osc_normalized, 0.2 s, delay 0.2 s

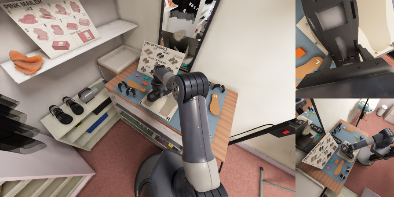R 466 428 80, 0 -1 -100, -30 -95 1, 80. Base. Camera 1 198 707, 48 34 -81, 58 -82 0

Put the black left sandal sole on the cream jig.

[-0.030, 0.039, -0.063, 0.003, -0.009, 0.113, -0.28, 0.000, 0.000, 0.000]
